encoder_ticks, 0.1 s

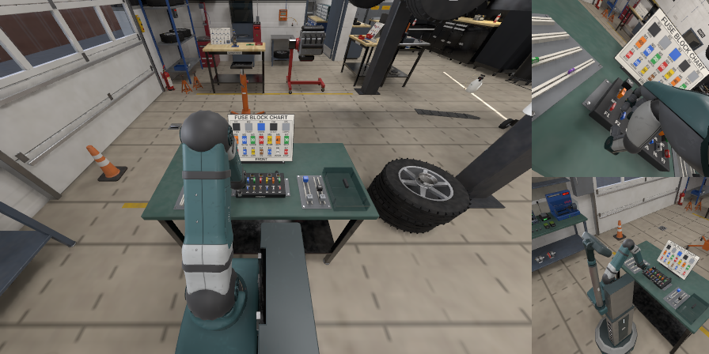R joints 91 33 126 -15 0, 70 -493 91, 0 0 -100, -1 -100 0, 20, tips 17 22 106, 17 71 108, 7 43 74. Torso joints 745. Base. Head -90 47. Camera -60 93 817, 0 -69 -73, -100 0 0
3078,2418,3480,1873,2045,20,17,22,106,17,71,108,7,43,74,745,0,0,2048,1024,2579

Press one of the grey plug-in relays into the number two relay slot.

3082,2418,3479,1873,2043,20,17,22,106,17,71,108,7,43,74,745,-16,0,2048,1025,2579
